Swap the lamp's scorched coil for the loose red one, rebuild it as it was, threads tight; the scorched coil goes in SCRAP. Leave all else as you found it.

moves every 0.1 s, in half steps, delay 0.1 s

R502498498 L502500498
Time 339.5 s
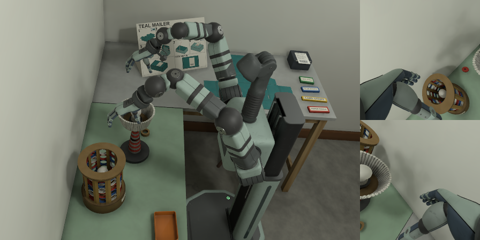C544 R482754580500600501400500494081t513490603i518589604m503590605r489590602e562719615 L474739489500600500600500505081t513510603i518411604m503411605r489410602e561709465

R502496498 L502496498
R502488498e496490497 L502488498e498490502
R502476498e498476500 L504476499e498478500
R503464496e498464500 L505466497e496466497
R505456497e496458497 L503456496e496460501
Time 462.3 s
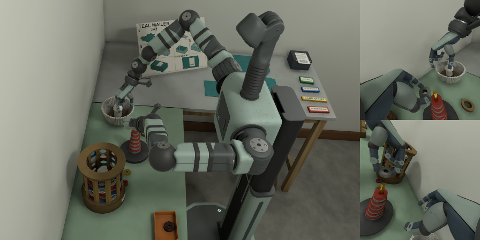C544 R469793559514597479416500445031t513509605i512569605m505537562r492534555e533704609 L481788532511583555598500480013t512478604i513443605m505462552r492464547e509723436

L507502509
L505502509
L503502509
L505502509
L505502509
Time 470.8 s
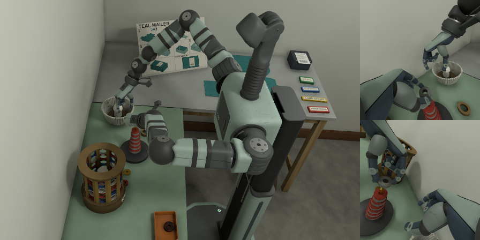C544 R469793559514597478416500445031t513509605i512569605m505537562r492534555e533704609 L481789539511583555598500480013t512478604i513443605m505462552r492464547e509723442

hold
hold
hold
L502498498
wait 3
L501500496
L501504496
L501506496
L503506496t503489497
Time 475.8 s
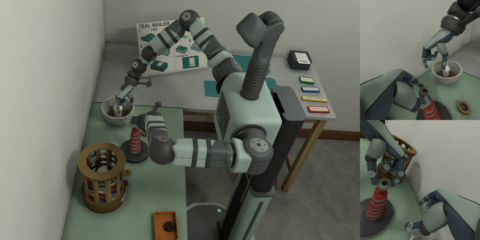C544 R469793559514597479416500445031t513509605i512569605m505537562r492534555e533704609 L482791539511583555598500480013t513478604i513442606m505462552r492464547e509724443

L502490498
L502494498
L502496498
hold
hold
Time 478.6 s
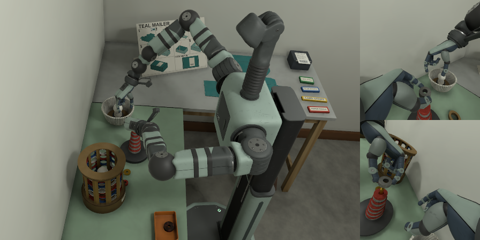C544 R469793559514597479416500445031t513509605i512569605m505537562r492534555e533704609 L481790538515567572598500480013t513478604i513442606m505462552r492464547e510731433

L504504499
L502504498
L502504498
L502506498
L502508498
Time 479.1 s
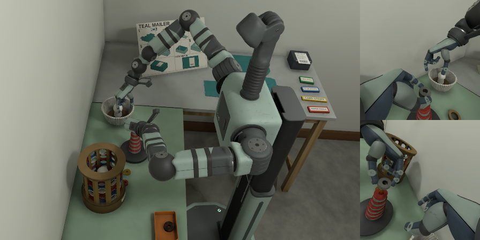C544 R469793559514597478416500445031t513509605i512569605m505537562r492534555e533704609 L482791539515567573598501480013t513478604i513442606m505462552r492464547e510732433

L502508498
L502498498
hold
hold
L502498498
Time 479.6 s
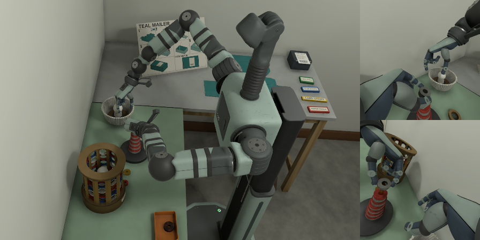C544 R469793559514597479416500445031t513509605i512569605m505537562r492534555e533704609 L481791539515567572598500480013t512478604i513443606m505462552r492464547e510732434

hold
hold
L502496498
L502494498
L503492496502500500500
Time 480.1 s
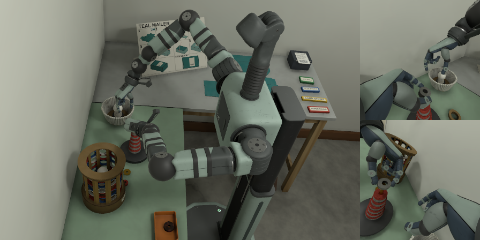C544 R469793559514597478416500445031t513509605i512569605m505537562r492534555e533704609 L481791539515567572598500480013t512478604i513443606m505462552r492464547e510732434

L503492496504500499500
L503494496511500498500
L503498494517500497500
L503500492521500498500
L503500494523500498500
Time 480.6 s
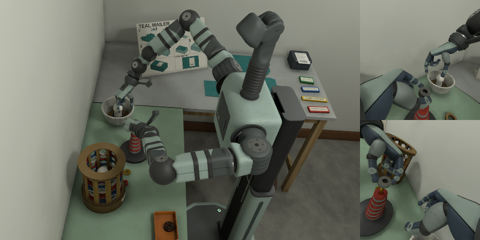C544 R469793559514597478416500445031t513509605i512569605m505537562r492534555e533704609 L482790538516561578598501480013t512478604i513442606m505462552r492464547e510734431

L503500494523500498500
L503500496521500498500
L503500496514500498500
L503500496510500500500
hold
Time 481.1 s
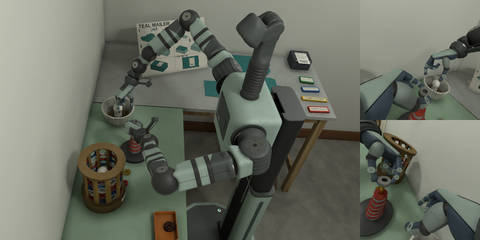C544 R469793559514597479416500445031t513509605i512569605m505537562r492534555e533704609 L482790538517546587598502480013t512478604i513443606m505462552r492464547e513742427

hold
hold
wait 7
L502500498
L502502498
L502504498
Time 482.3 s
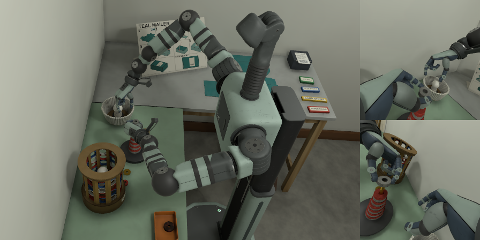C544 R469793559514597478416500445031t513509605i512569605m505537562r492534555e533704609 L482790538517545588598503480013t512478604i513442606m505462552r492464547e513743427

L502504498
L502506498
L502506498
L503506496
L503504496
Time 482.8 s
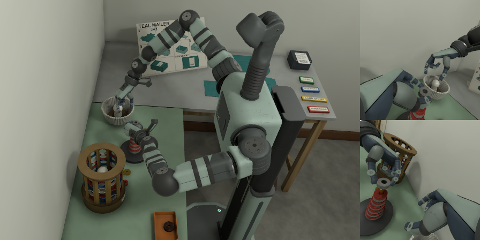C544 R469793559514597478416500445031t513509605i512569605m505537562r492534555e533704609 L482792538517545588598503480013t512478604i513442606m505462552r492464547e513744427

L502506498
L502506498
L502506498
L502504498t502490498i501511497
L502502498
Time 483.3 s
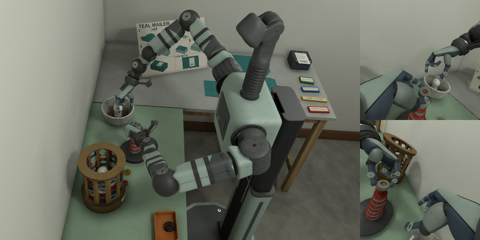C544 R469793559514597478416500445031t513509605i512569605m505537562r492534555e533704609 L482793538517545588598503480013t512478604i513442606m505462552r492464547e513745428

hold
hold
hold
L504502499
L504504499
L502508498
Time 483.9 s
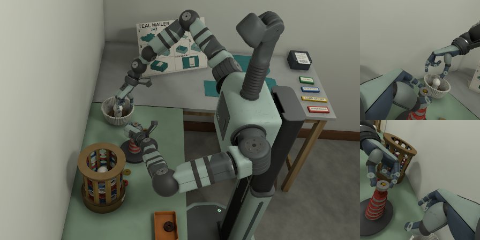C544 R469793559514597479416500445031t513509605i512569605m505537562r492534555e533704609 L481794538517545588598503480013t513478604i512443605m505462552r492464547e513745428

L502512498
L503516496
L505518497
L504518499
L502516498t500492498i502508498
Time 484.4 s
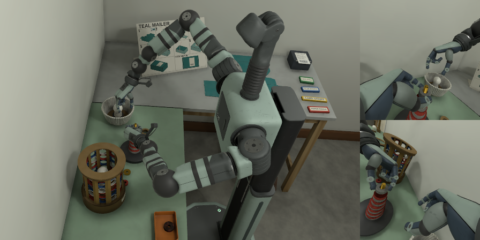C544 R469793559514597478416500445031t513509605i512569605m505537562r492534555e533704609 L482798537517545588598503480013t513478604i512443605m505462552r492464547e514748429

L502510498t500498499i501503499
L504504499t500501500i499500500
Li499499500
L502500498t500501500
Lt500501500i500499500
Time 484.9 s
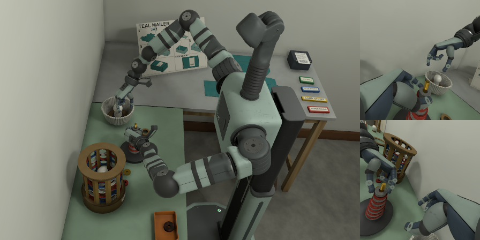C544 R469793559514597478416500445031t513509605i512569605m505537562r492534555e533704609 L482800538517545588598503480015t513479604i512441606m505462552r492464547e514749429

Lt500503500i500497500
Lt500506500i500494500m500501503r500501502
Lt500508500i501493500m500500505r500501504
Lt500506500i501496500m500500506r500501504
Lm500500505r500501505
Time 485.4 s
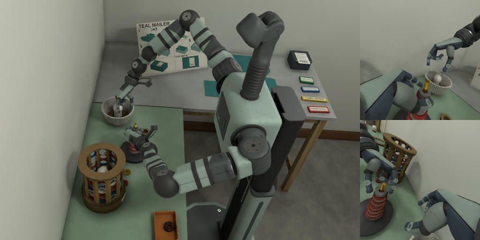C544 R469793559514597478416500445031t513509605i512569605m505537562r492534555e533704609 L482800538517545588598503480021t513484604i512436606m505463554r492465548e514749429

Lm500500504r500501504
Lm500501503r500501503
L503498496m500500502r500500502
L501498494
L500496490m500500501
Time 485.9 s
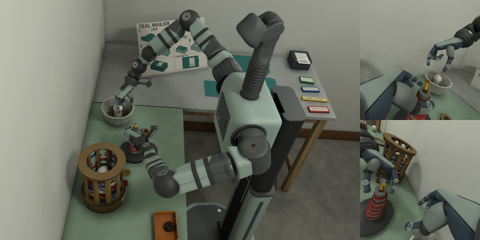C544 R469793559514597478416500445031t513509605i512569605m505537562r492534555e533704609 L482800537517545588598503480027t513488604i513434606m505463561r492466555e514749429

L499494484
L499490473
L499482461e504488466
L500474451496498499500e506478454
L514474442487492502500
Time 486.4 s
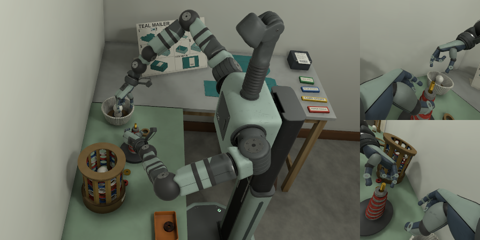C544 R469793559514597478416500445031t513509605i512569605m505537562r492534555e533704609 L481799533517545588598503480027t513488604i513434606m505463562r492466555e515747424

L534480435477486504500
L559492429463478502500
L576498426455474502500
L581504429455476502500
L579506433458480499500
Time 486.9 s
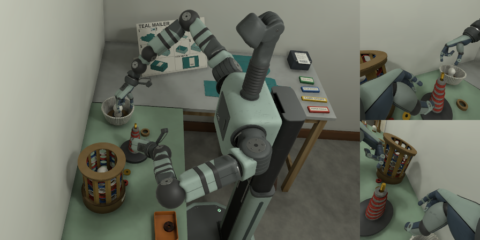C544 R469793559514597479416500445031t513509605i512569605m505537562r492534555e533704609 L491796515503566575600501495027t513488604i513434606m505463562r492466555e517736412

L568504427464490500500e490444512
L555500416467500500500e496442497
L531502404472512499500e528454446
L504502395476522498500e565472398
L483500389480530499500e588480379
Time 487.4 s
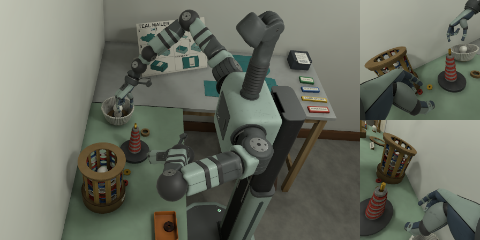C544 R469793559514597478416500445031t513509605i512569605m505537562r492534555e533704609 L506797494499586551600501500027t513488604i513434606m505464562r492466555e518724408

L467498387482534501500
L457498387481536503500
L456498391483534503500
L460500402485532504500
L465500411485528504500
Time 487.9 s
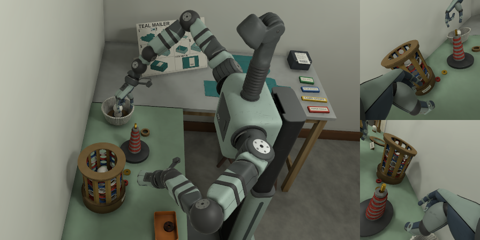C544 R469793559514597479416500445031t513509605i512569605m505537562r492534555e533704609 L497797464510594534596500471027t513488604i513434606m505463562r492466555e541718383

L475500433489522504500
L485498457493514503500
L494498479
L499498494498502500500
L502500500
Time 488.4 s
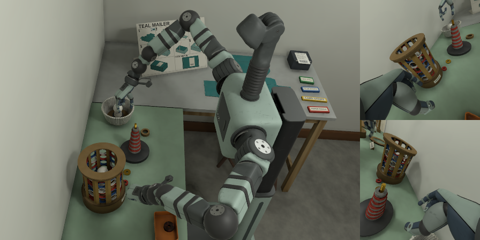C544 R469793559514597479416500445031t513509605i512569605m505537562r492534555e533704609 L491797448512596524590500455027t513488604i513434606m505463562r492466555e548716379

hold
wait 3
L504500501
hold
hold
hold
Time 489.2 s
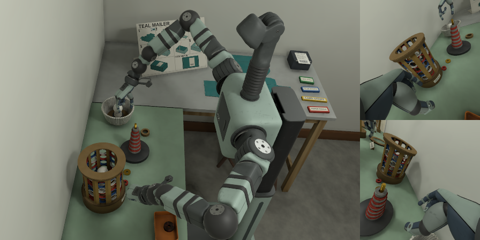C544 R469793559514597479416500445031t513509605i512569605m505537562r492534555e533704609 L491798448513596523589499455027t513488604i513434606m505463562r492466555e548716379

R497496491500508500500t500501500
R492494478498518500500
R481492460496534499500
R471490442496548497500
R464486427494562497500
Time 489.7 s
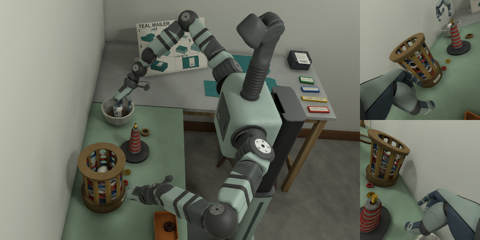C544 R465792553510596475408500461030t513510605i512569605m505537562r492534555e531704608 L491798448513596523589499455027t513488604i513434606m505463562r492466555e548716379

R464488417494570499500
R477494411494568501500
R493504410494564501500
R515518411492556501500 L502498500
R531530416491550503500
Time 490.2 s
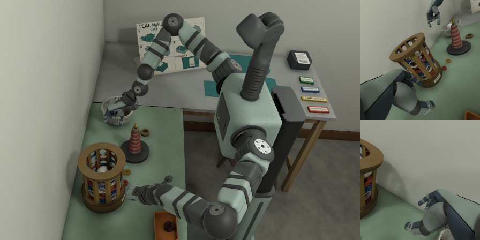C544 R459791533496595469401500513030t513510605i512569605m505537562r492534555e515698589 L491798448513596523589499455027t513488604i513434606m505463562r492466555e547716379

R540544424493544503500e437532373
R543554430493540503500e445552371
R547564439493538505500
R548568445495534505500
R550572446495532505500
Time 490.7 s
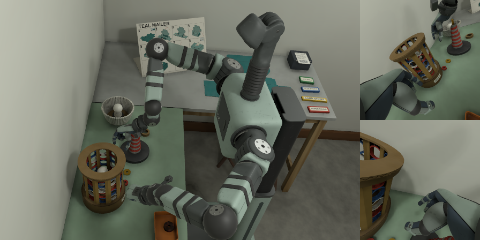C544 R470806511480592467414500551030t513510605i512569605m505537562r492534555e500708556 L491798448513596524589499455027t513488604i513434606m505464562r492466555e547716379

R548570447495532505500e507578367
R545564453495528505500e523558370
R537552460495524505500e530548396
R527538472497518506500
R517524485497512504500
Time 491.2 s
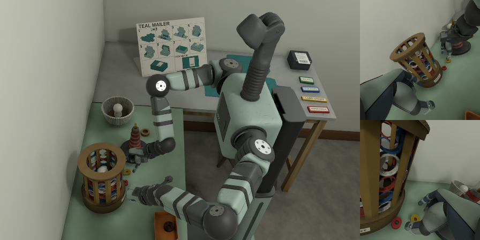C544 R480821499469590469428500569030t513510605i512569605m505537562r492534555e503726524 L491798448513596524589499455027t513488604i513434606m505464562r492466555e547716379

R507512495
hold
R502498502
hold
hold
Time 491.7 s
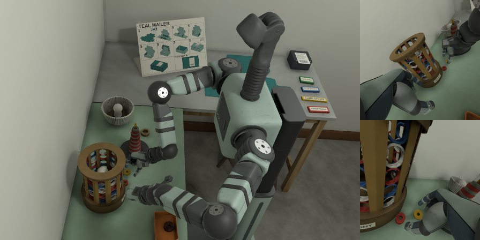C544 R482824496467589469432500573030t513510605i512569605m505537562r492534555e505730519 L491798448513596524589499455027t513488604i513434606m505463562r492466555e547716379

hold
hold
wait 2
R503500507
hold
hold
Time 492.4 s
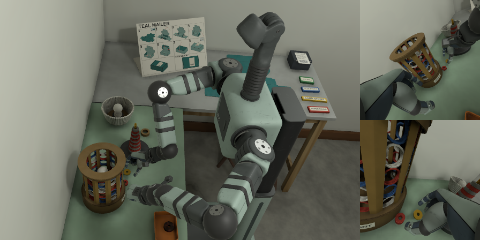C544 R482824497467589469432499573030t513510605i512569605m505537562r492534555e505730519 L491798448513596524589499455027t513488604i513434606m505463562r492466555e547716379

R502498502
hold
Rt500501500i500499500
R500502500
R498506500t500505500i501495500r500500499
R497514495t500502500i500498500r499500500
R492522490t500503500i500497500
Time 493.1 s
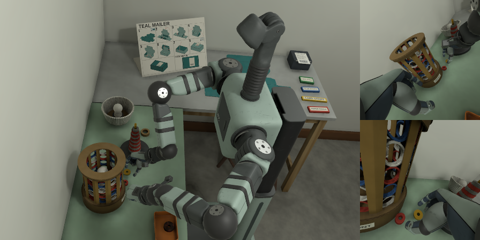C544 R481825497467589469432499573026t513512605i513566605m505537562r492534555e505730520 L491798448513596524589499455027t513488604i513434606m505464562r492466555e547716379

R488530488t500501500i500499500r500500501
R486536487
R488536488498498500500
R490532490e506530501
R493528495e503532509 Le500508498
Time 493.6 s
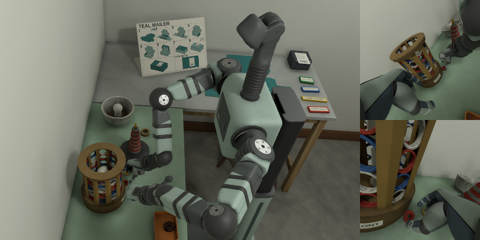C544 R478834493467589469431500573025t513514605i513565605m505537562r492534556e507737518 L491798448513596524589499455027t513488604i513434606m505464562r492466555e547716379

R496524497e502530511
R500518500e503524509
R500514500500500500500t500501500i500499500e503520509
R500510500t500504500i500495500
R502506502t500508500i500492500
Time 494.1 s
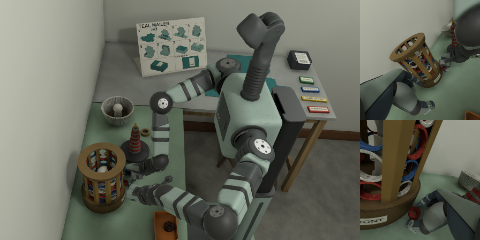C544 R477840492467589469431500573024t513514605i513564605m505537562r492534556e507744520 L491798448513596524589499455027t513488604i513434606m505463562r492466555e548717379

Rt500510500i500495500
Rt499505500i500494500
Rt499502500i500498500
R500500502t499503499i500494499r500500499
Rt499508498i501491498m500500498r500500498
Rt500512497i502488497m500500497r500500497
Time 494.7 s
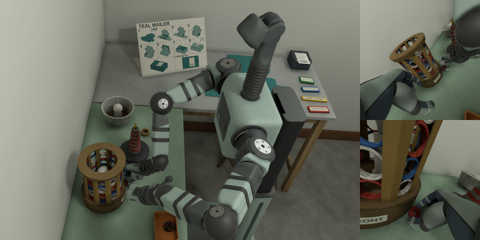C544 R477840492467589469431500573015t513520605i512557606m506537562r492534556e507744520 L491798448513596524589499455027t513488604i513434606m505463562r492466555e547717379

hold
R504498503t500512497m500500497r500500498
R503496505t500508498i501493498r500500498
R505490505t500506499i500494499m500500497r500500498
R507482507r500500498
